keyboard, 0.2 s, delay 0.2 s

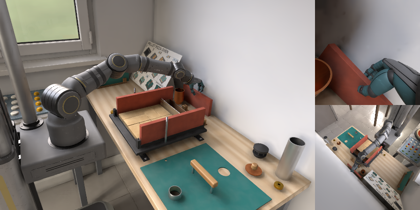R 238 505 1090, 22 96 14, 84 -26 48, 21, tips 13 22 105, 18 56 106, 4 56 106. Base. Camera 601, 2 48 88, 100 -4 0

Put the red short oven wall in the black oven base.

> x20 thumb 0 -2 -1 index 1 -2 -1 middle 0 2 -1
